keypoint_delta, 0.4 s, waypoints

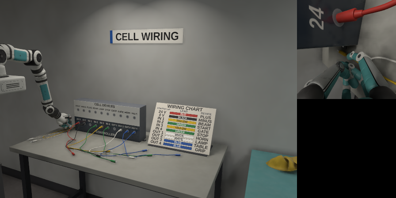R -616 617 1885, 46 71 54, -82 57 -5, 21, tips 0 28 98, 14 -4 146, -7 -11 122, -8 11 147, -26 -8 109. Base. Camera 643, 0 20 98, 100 -1 0

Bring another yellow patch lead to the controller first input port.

R504515507511498492504503495t500499502i500500500m498498497r500500500l500500500 B500500500
